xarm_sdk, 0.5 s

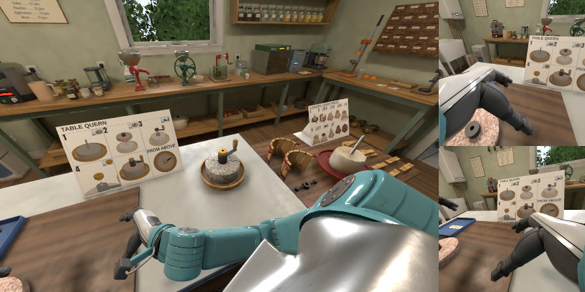R 395 30 128, 34 69 -64, 92 -39 7, 96, tips 15 -12 123, 23 105 124, 5 106 125. L 503 220 194, 16 -62 -77, -97 -25 0, 96, tips 15 12 123, 23 -106 124, 6 -106 125. Base. Head -42 38. Camera 119 -57 555, 59 -52 -62, -67 -75 0
right.set_servo_cartesian([394.7, 30.0, 128.0, 174.1, -49.7, 71.8])
right.set_gripper_position(850)
right.move_thumb(15.1, -12.0, 123.1)
right.move_index(22.6, 105.4, 124.4)
right.move_middle(5.4, 106.3, 125.3)
left.set_servo_cartesian([503.3, 219.9, 193.7, -179.9, -39.9, -75.4])
left.set_gripper_position(850)
left.move_thumb(15.2, 12.0, 123.1)
left.move_index(23.3, -105.5, 124.3)
left.move_middle(6.0, -106.2, 125.3)
base.move(0.0, 0.0, 0.0)
head.move(-41.8, 38.3)

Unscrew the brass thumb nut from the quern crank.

right.set_servo_cartesian([400.2, 9.7, 169.2, 175.1, -42.1, 71.0])
right.set_gripper_position(704)
right.move_thumb(15.1, -0.5, 124.3)
right.move_index(24.3, 89.5, 125.8)
right.move_middle(6.0, 93.6, 125.3)
left.set_servo_cartesian([503.7, 220.5, 196.1, -179.9, -39.9, -75.4])
left.set_gripper_position(703)
left.move_thumb(15.2, 0.5, 124.3)
left.move_index(23.5, -89.6, 125.8)
left.move_middle(6.0, -93.5, 125.3)
head.move(-41.6, 38.3)
